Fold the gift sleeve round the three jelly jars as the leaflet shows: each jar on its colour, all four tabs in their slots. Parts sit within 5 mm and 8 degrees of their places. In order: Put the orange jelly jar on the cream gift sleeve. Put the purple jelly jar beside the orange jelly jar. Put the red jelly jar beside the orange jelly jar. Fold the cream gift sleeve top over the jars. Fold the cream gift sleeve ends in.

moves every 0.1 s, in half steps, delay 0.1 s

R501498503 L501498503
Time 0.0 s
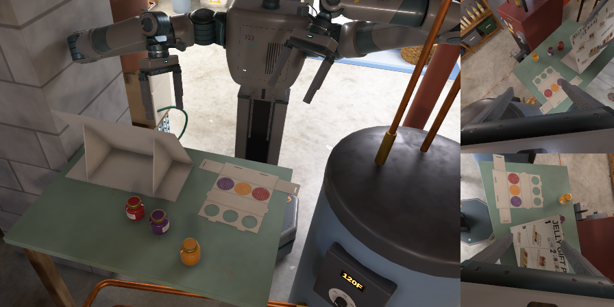C542 R453671486509593463447474420128e378645544 L544639471461580454436512576128e654589487

R502498501
R506496501
R515494496499502497500
R523492493500502496500e506492483
R532488488499504493500e506482481
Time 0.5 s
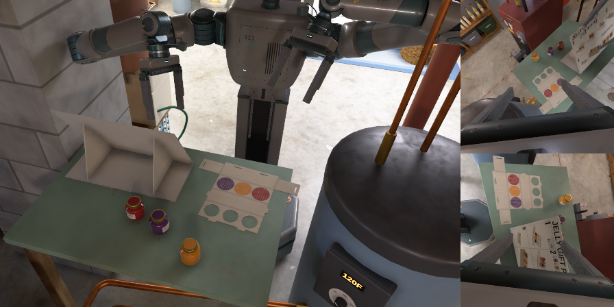C542 R455671485510592463446474420128e378644542 L544639471461580454436512576128e654589487

R542484484500506491500e510474474 Le498500499
R552482482499506488500e513470466
R559480481499508487500e520466461
R564476479499508487500e521458459
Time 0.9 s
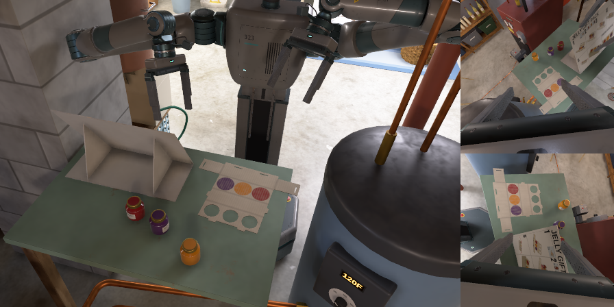C542 R461669482514592463442477422128e380641538 L544639471461580454436513576128e654589487

R570474477502510486500e524448456
R573472478502512486500e529438456
R575472479502514486500e532430457
R577470480502516486500e536424459
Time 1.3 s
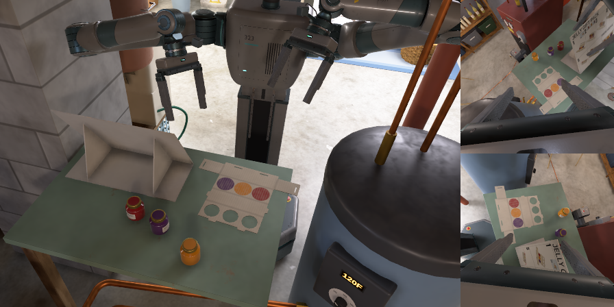C542 R473665478519591463435483426128e384632530 L544639471461580454436512576128e654589487

R574472481502518486500e541418463
R572472482503520488500e542414466
R569472483503522488500e546408470
R565472483502524490500e547404477
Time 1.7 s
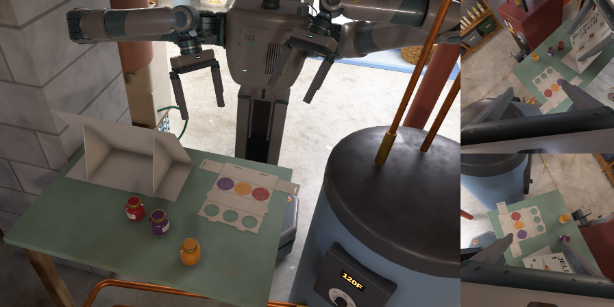C542 R488660474521590462425490435128e393613522 L544639471461580454436512576128e654589487

R558474482502524490500e550402485
R549476483501526492500e552402492
R539476480501528494500e552402501 L501498503
R532478482501530494500e554404507
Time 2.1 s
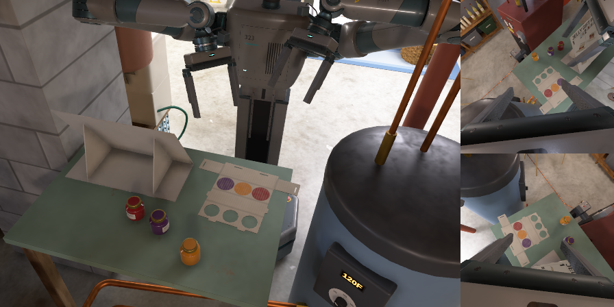C542 R496656471520590461416495445128e400600520 L544639471461580454436512576128e654588487

R524478480498530495500e552410512
R520478480498528495500e550416516
R513478482496528494500e548422519
R506478481495526496500e545430522
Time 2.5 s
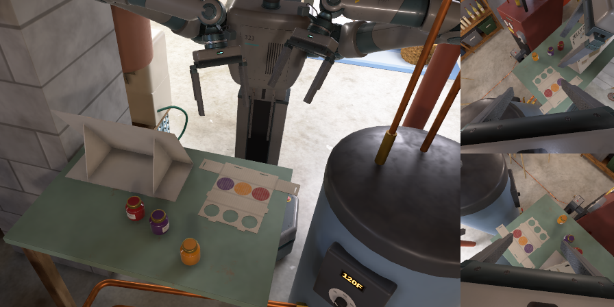C542 R501652466515589457407498463128e411580523 L544639471461580454436512576128e654589487

R502478481495524496500e540438523
R500480485495520496500e537448521
R498482486495518496500e531458518
R496484489496516498500e526466516
